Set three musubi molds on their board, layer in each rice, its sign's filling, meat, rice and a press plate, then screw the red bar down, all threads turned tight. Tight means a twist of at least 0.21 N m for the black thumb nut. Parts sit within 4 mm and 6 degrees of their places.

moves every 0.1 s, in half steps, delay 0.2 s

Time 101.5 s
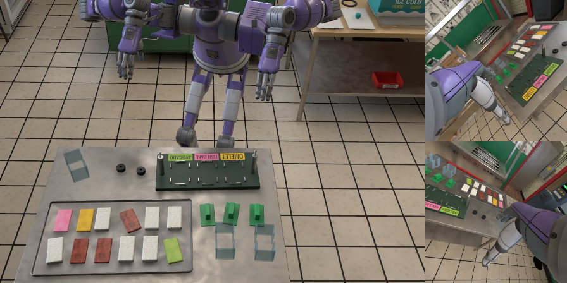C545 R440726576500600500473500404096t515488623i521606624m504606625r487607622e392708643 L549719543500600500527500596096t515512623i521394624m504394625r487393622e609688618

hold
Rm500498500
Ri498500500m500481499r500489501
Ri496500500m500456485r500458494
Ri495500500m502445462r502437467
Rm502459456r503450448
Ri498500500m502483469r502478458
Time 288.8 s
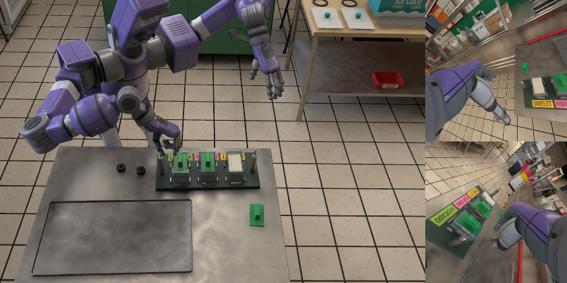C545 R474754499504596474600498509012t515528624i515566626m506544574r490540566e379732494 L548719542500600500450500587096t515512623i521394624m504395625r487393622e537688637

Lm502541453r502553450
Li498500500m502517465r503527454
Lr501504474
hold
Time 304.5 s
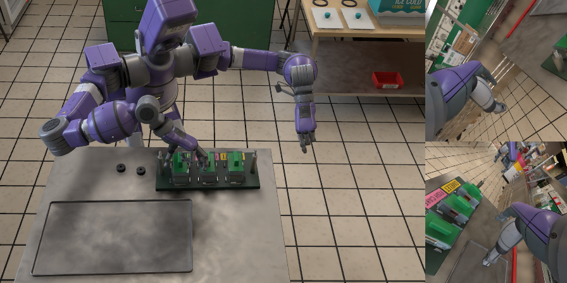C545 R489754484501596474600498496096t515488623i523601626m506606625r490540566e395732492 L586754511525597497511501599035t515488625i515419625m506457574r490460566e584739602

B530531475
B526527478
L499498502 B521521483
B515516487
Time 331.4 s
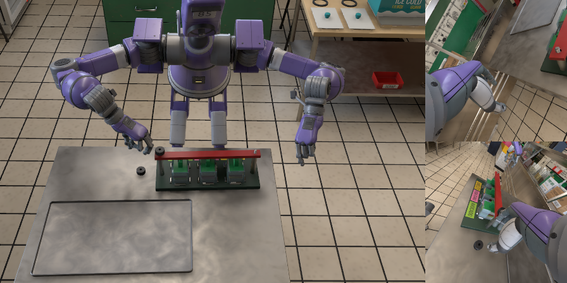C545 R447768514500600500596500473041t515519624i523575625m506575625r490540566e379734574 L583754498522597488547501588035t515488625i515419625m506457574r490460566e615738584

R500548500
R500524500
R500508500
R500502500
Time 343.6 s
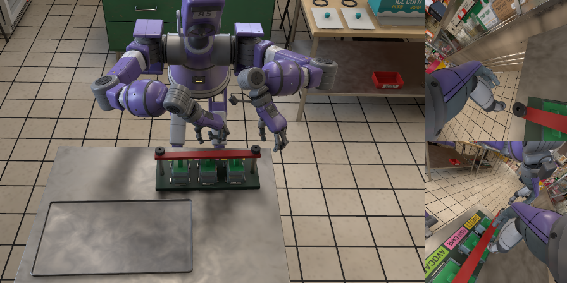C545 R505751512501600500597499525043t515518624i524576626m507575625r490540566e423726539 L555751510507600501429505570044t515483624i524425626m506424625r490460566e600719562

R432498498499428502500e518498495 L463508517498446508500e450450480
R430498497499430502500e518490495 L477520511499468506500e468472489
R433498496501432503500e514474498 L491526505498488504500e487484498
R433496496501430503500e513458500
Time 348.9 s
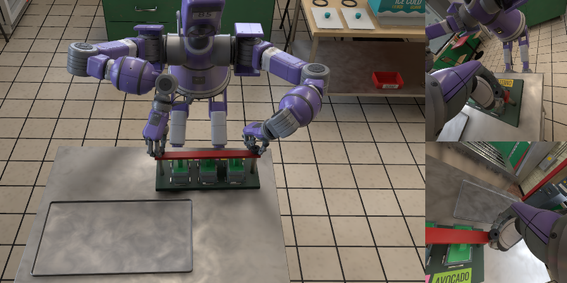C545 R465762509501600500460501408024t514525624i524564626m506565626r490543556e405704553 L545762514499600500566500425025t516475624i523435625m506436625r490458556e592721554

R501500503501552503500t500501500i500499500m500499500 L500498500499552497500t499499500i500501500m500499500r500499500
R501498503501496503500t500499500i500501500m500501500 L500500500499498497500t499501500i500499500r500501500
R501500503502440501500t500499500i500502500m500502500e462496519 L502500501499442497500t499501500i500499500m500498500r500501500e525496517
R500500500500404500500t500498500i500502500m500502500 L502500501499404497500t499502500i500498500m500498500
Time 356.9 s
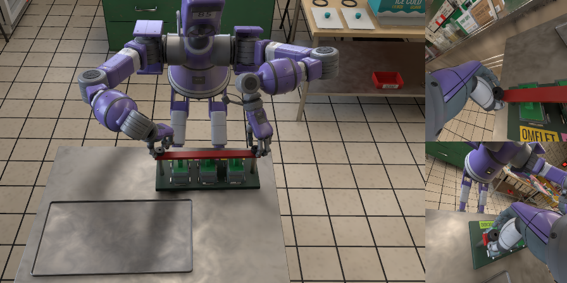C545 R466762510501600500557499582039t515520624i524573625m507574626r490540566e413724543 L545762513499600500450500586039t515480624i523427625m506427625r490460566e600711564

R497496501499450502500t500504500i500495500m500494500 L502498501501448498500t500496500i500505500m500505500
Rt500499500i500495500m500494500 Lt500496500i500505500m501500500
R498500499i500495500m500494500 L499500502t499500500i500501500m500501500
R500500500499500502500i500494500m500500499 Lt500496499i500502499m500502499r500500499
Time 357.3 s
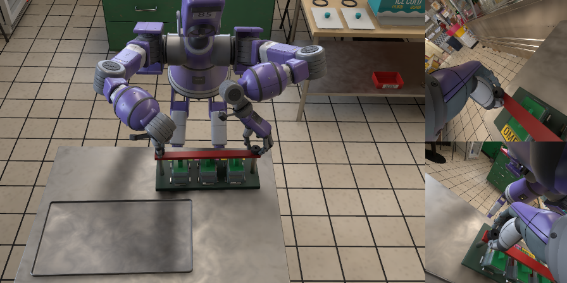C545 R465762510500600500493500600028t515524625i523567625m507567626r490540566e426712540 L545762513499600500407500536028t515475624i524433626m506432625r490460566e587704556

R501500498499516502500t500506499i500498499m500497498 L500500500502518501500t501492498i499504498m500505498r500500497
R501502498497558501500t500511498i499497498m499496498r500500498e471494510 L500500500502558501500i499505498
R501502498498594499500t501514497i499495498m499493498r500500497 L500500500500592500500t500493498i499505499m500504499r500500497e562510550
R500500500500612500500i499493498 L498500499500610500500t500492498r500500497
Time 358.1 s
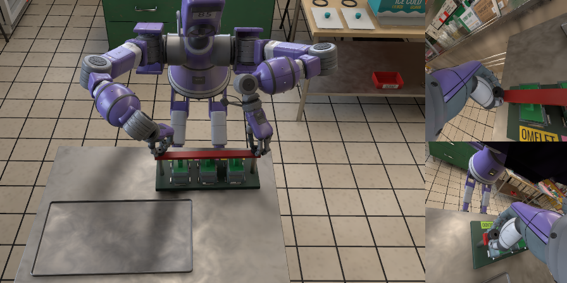C545 R466762510499600500562500579023t515525624i524563625m506563625r490540562e411711546 L545762513500600501454499589024t515473624i524434625m506434625r490460561e602709568

R498500499500608500500i499494498 L497500501500608500500t501490498
R498500499501604498500r500501497e439496561 L497500501499606502500
R498500499498602499500 L497500501499602502500r500499498
R497500501498596499500 L497500501499598502500
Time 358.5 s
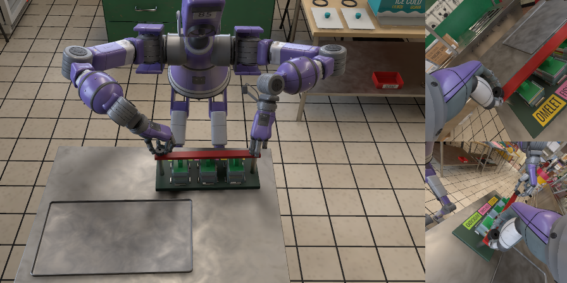C545 R466762510499600500599501512023t515525624i524563626m506564626r490541559e395711558 L545762513501600501530499595024t514473624i523434625m506434625r490459558e613719581

R497500501498586499500r500501499 L497500501500588500500e489500477
R497500501500584500500e492472525 L497500501500584500500
R496500503499584502500e497488510 L497500501500584500500
R497502501499584502500e502508492 L497500501500584500500
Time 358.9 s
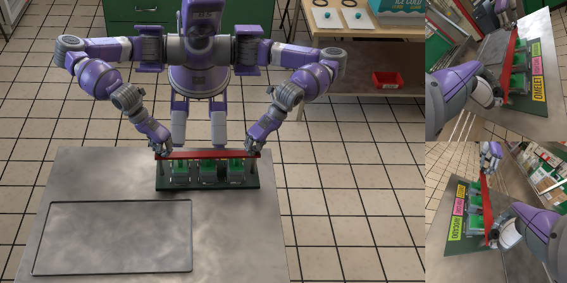C545 R466762509500600501585500448023t514525624i524563625m506564626r490542557e388706568 L545762513500600500583500555024t514473624i523435625m506434625r490458556e613721581

R499502502499590502500e514520471 L496500503501594498500
R499500502499602502500e529516454 L496500503501604498500
R499500502499610502500i498493498m500492497r500501500 L498500504501612498500
R499500502499616502500e580460441 L498500504500616500500e428496420
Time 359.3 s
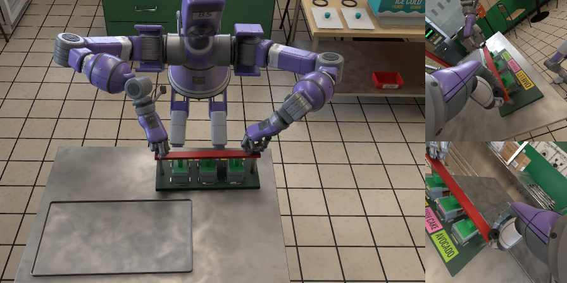C545 R466762509500600501547501412023t514526624i524564625m506564626r490542556e389706567 L545762513499600500600501507024t515474624i523435625m506435625r490458556e608722571

R499500502499614502500 L498500504501614498500
R498500504499614502500e600464446 L498500504501614498500e424490436
R499500502499612502500 L499500502499614497500t499489497i500504499m500502499r500499500e427476449
R499500502500610504500 L499500502499612497500e429444463
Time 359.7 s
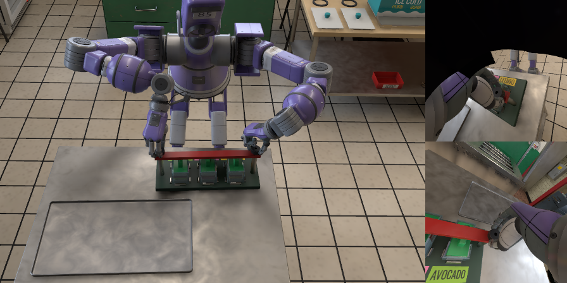C545 R465762509501600501463501407023t515526624i524564625m506564626r490543556e403702556 L545762513499600500570500428024t516474625i523435625m506435625r490458556e595721556

R501500503500582504500t501505499i499496499m500496499 L499498502500586496500t499495499i500502500m500501500e443434481
R501500503501540503500t500501500i500501500m500501500 L499498502502542496500t500501500i499500500m500501500r500501500
R501500503502484501500t500499500 L501500503502484496500i499500500m500499500
R501500503502432501500t500498500i500502500m500502500e454498522 L501500503499432497500t499502500i499499500e530498517
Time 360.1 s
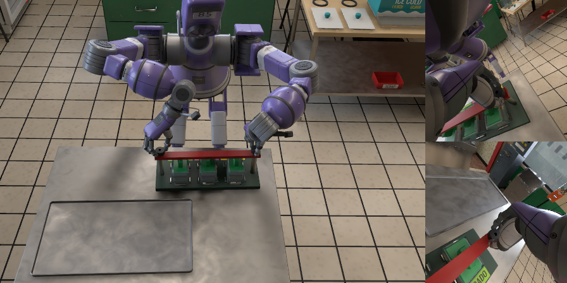C545 R465762509500600500411500455024t515525624i524564625m506564626r490543556e419699548 L545762513499600500504500400025t517474624i524434626m506435625r490457556e582713548

R500500500500400500500t500498500i500501500m500502500 L501500503499402497500t499502500i500498500m500497500
R500500500500388500500t500497500i500502500m500503500e405530540 L502498501501388498500t500503500i500497500m500497500e564498547
R500500500498386499500t500493500i500509500m500510500r500498504 L502500501503386499500t500507500i500491500m500492500r500501504
R500500500498386499500t500494500i500510500r500499505 L500500500500386500500m500492501r500501505
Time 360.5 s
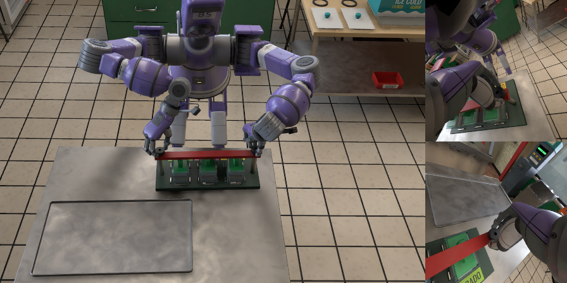C545 R465762509500600501432501426029t515523625i524567626m506567626r490543556e412699551 L544762514500600499538499407029t516477625i523433626m506434625r490458556e586711552

R500498500500388500500i500506500m500506500r500499505 L502500501500386500500t499503500r500502506
R500500500500388500500t500499500r500499505 L502498501500386500500r500501506e574524581
R500500500501392498500r500499505 L502500501500392500500m500499500r500500505
R498500499501396498500e465532530 L502500501500396500500
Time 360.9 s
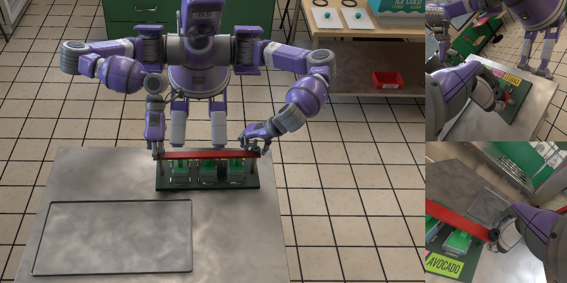C545 R465762509500600500496500400043t515518625i524576626m506576626r490542560e393709561 L544762513500600500589500454043t516483625i523425626m506426625r490459560e601713565

R498498499501402498500 L500498500500400500500e538508563
R499500497499406497500 L500500500499406502500
R499502497501404498500r500499500e511542474 L500502500499406502500
R501500498500404500500 L499500502500406500500e512508521
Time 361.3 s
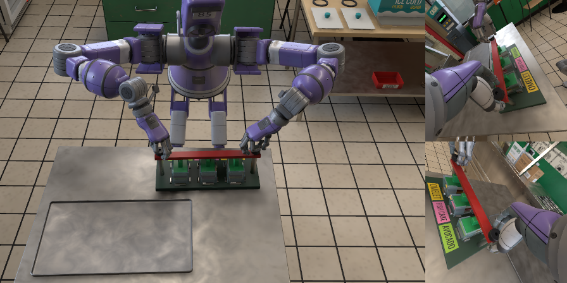C545 R465762510499600500571501430044t515517625i524576626m506576626r490541566e386715567 L545762513501600500594499535044t515483625i523424626m506424626r490459566e611715579

R500500500500404500500 L500498500500404500500e503518499
R502500501500402500500 L501500498500402500500e496520480
R500500500500398500500 L501500498500396500500
R500502500500390500500 L501500498500390500500
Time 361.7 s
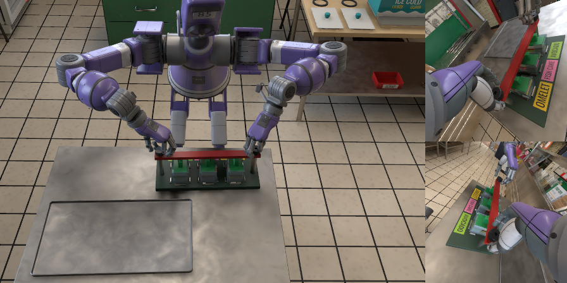C545 R465762510500600500598500481044t515517625i524576626m506576626r490540566e390722560 L545762514501600500559499581044t515483625i523424626m506424626r490459566e614718583

R500502500500386500500e587498436 L499498497498386499500
R500502500499386502500t500506500i500494500m500494500 L501500498498386499500t500494500i500506500m500506500
R500500500497388501500e587486454 L501500498500388500500
R500502500499388502500i500494500m500494500e587470463 L502502501503388499500t500495500i500506500m500506500e419468425
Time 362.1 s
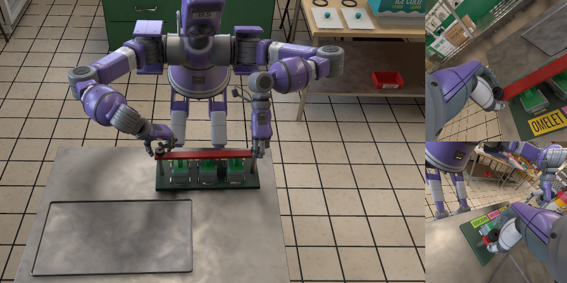C545 R465762510501600501580499561044t515517625i524576626m506576626r490540566e404724548 L545762514500600500479499598044t515483625i523424626m506424626r490459566e608715573

R500500500498388504500t500505500i500494500m500494500e585436477 L500500500503388499500t500495500i500507500m500506500e414456435
R498498499498410504500t500505500i500494500m500494500e567426490 L500498500501408498500t500496500i500506500m500506500e427452458
R497498501499448502500t500505500i500494500m500494500 L499498502499446497500t500495500i500507500m500506500
R497498501499484502500t500500499i500494500m500494500 Lt500495500i500501499m500500499
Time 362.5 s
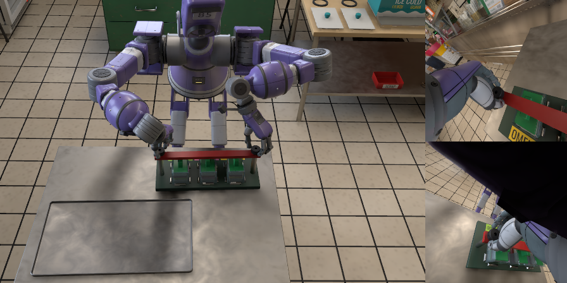C545 R466762510501600500513499599030t515523625i524568626m506569626r490540566e421718540 L545762513499600500416499554030t515476625i523432626m506431626r490459566e592708558

Rt500504499i499498499m500498499 Lt500496499i500504499m500503499
Rt500510498i499497499m500497498r500501499 Lt501493498i499506498m500506498r500500498
R500500500499520502500t500515497i499496498m500496497r500500497 L502500501502520501500t501490497i499509498m499508497r500500497
R500500500500562500500i499495498m500495497e467494513 L500500500502562501500
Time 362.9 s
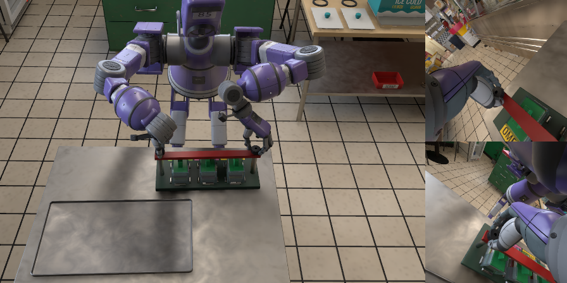C545 R465762510500600500490500600026t515523625i524564626m506564626r490540566e426713540 L545762513500600499406500533026t515473625i524433626m507432626r490459566e587704555

R500500500498598499500t501514497i499494498m500494498r500500497 L499500502500598500500r500500497
R500498500498610499500r500500497 L499498502500612500500t500489497r500500497e578524567
R500498500500610500500m500493498 L497500501500612500500e582542574
R500500500501614498500r500500497 L497500501500614500500m501505498r500500497
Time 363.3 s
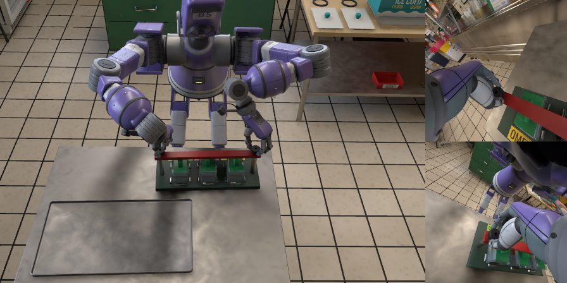C545 R465762510499600500528501596024t514526624i524564625m506565625r490540563e419712542 L545762513500600500425500566024t516473624i524435626m506435625r490459562e594706561

R500500500501614498500 L499500502499614502500
R500498500501610498500t503513497r500501497 L499498502499610502500
R500500500500608500500 L499500502499610502500m500506498r500499498
R500500500498606499500e438494563 L500500500500606500500
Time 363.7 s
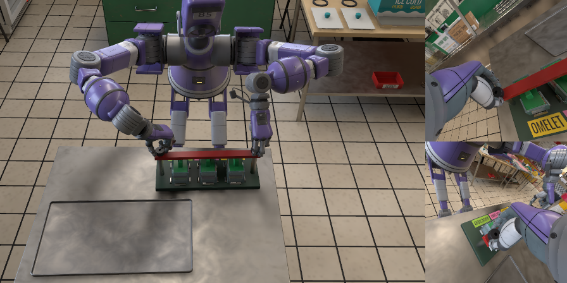C545 R466762509499600500588501548023t514526625i524564625m506564626r490540559e402711552 L545762513500600501494499600024t515473624i524435626m506434625r490459559e609715576

R497500501498600499500r500501499 L498498499500600500500
R497500501499594497500 L498500499499594502500i498507498r500499499
R499500502500588500500 L499500502499590502500
R499500502500584500500r500501499e497472521 L499498502500584500500e481500466
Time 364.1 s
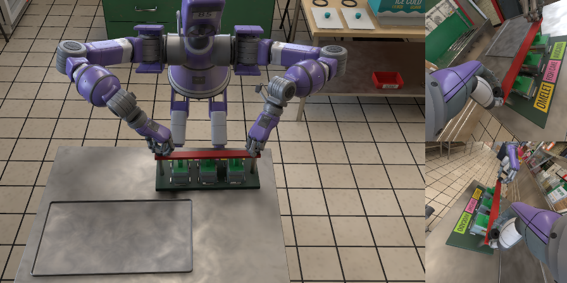C545 R465762509499600500597500475023t515526625i524564625m506565626r490541557e390710564 L545762513501600501563499578024t515473624i524436626m506434625r490458557e614721583

R499500502499584502500e500492504 L497500501500584500500
R499500502499582502500e503512488 L499498502500584500500
R500500500499592502500e516522468 L499500502498594499500
R498500499500604500500e535516450 L499500502498604499500
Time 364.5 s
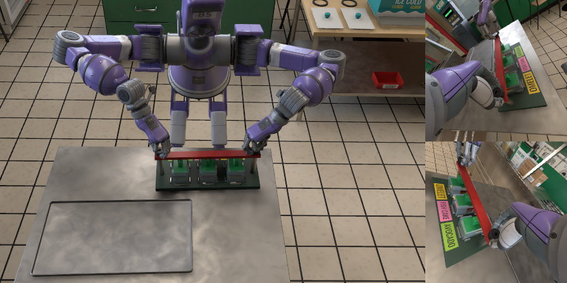C545 R465762509500600500565500424023t514527624i524565625m506565626r490543556e388705569 L545762513500600501596500527024t515474624i523436626m506435625r490458556e611722576

R498500499500612500500 L499500502500610500500
R500500500501616503500 L499500502501616498500e425490421
R500500500500614504500 L499500502501614498500m500503499r500499499
R499500502500614504500t504512497i499492498m500492497e597470443 L499498502501614498500e426488437
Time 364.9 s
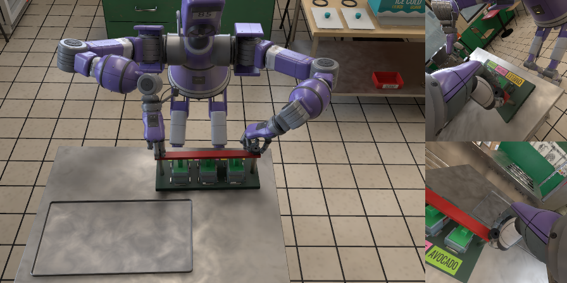C545 R465762509501600500510500401023t514527624i524565625m506565626r490543556e394707561 L545762514500600500595500468024t516474624i523436626m506435625r490458556e602722563

R499500502501612503500e601468454 L497500501501612498500e425474452
R499498502501610503500t503511497i499493498 L497500501499610497500t499489497i499505498e431438468
R500498500500580504500t501505499i499497499m500497499 L499498502499580497500t499495499i500502499m500501499e450438484
R500500500500532504500t499500500i499500500m500501500 L499498502501534498500t499500500i500501500m500499500
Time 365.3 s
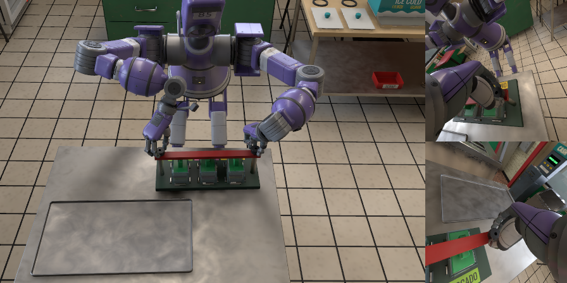C545 R465762509501600500429501430023t516527625i524565625m506565626r490543556e412700550 L545763514499600500534501406024t517474624i523436626m506435625r490457555e587719550

R500498500499472502500t499499500i500501500 L499498502501474498500t499501500i500499500m500499500e507490508
R500500500500424500500t500499500i500502500m500502500 L499500502499424497500t499502500m500498500
R500500500500396500500t500498500i500502500m500503500e421506539 L500500500499394497500t499502500i499498500m500497500e557498539
R502500501500388500500t500497500i500504500m500504500e406530543 L502500501500386500500t500503500i499496500m500496500
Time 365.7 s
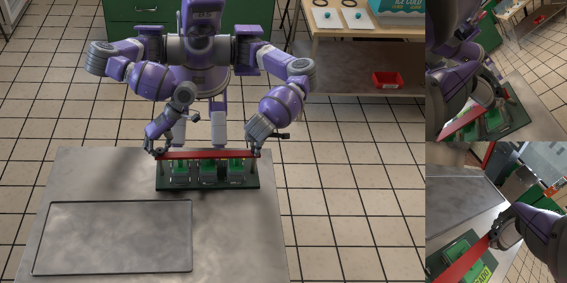C545 R465762509500600500413500451026t515525625i524566626m506566626r490543556e419699548 L545762514499600501507501400027t517476624i524435626m506435625r490457555e581712549

R502498501500388500500t500492500i500509500m500509500r500498504 L502500501500386500500t500508500i500490500m500491500r500502504
R500500500500388500500t500494500r500497506 L502500501500386500500t499506500r500501505e578514567
R498500499500386500500r500498508 L502500501500386500500t499502500r500501505
R498500499500388500500 L502500501500388500500r500501506e570522579
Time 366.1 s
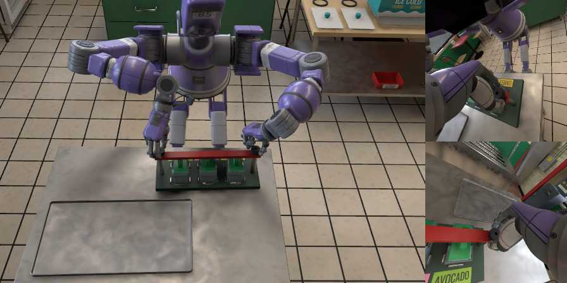C545 R466762509500600501469501405035t515521625i524571626m506571626r490542556e401704556 L545762514500600500573500432036t516480624i523429626m506429625r490457556e594712558

R498500499501392498500r500500504 L500500500500392500500r500501505
R498500499501396498500 L500500500500396500500r500501504
R499500497499404497500 L500500500498404499500e537512561
R499500497499404497500 L501500498497404501500
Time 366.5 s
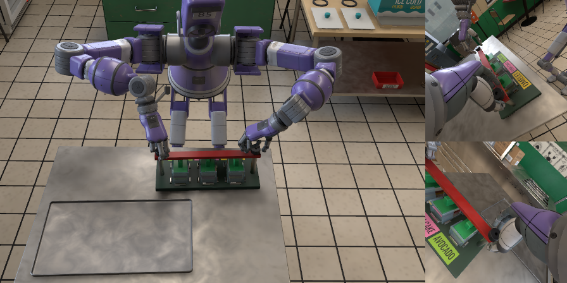C545 R465762510499600501547501412044t515517625i524576626m506576626r490540565e387713566 L545762514501600501600499506044t515482624i524424626m506424625r490459564e608715573

R501500498500408500500e514538471 L500500500499408502500r500500501
R500500500500406500500 L500500500499408502500e509508518
R500502500500404500500 L500500500500406500500e504522497
R500500500500402500500 L501502498500402500500
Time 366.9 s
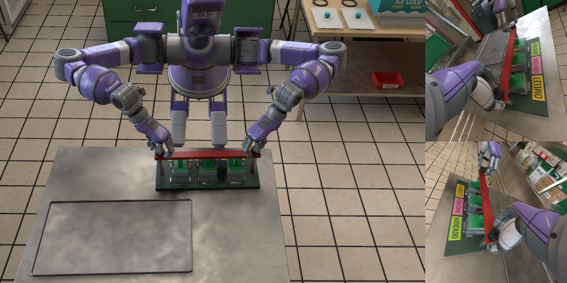C545 R465762509500600500591500460044t515517625i524576626m506576626r490540566e387720565 L545762514500600500575500566044t515482624i524424626m506424625r490460566e613716583

R502500501500394500500 L501500498500394500500e477492455
R500502500500390500500 L501498498500388500500
R500502500500386500500t500502500i500499500m500498500e585494439 L501500498500384500500t500499500i500501500
R500502500499388502500t500506500i500494500m500494500 L501500498500388500500t500495500i500506500m500504500e432458420
